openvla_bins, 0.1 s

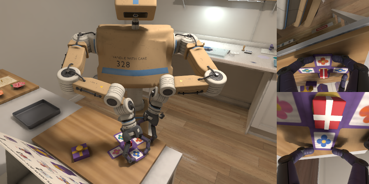R 8 286 758, 29 95 10, 80 -30 52, 44, tips 0 -30 130, 0 30 131. L 21 227 870, -33 91 25, 60 41 -68, 44, tips 0 31 130, 0 -30 130. Base. Camera 1530, 1 -86 -51

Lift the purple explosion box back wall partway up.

128 125 127 123 130 124 59 128 128 128 128 128 128 128 128 128 128 128 128 59 128 128 128 128 128 128 128 128 128
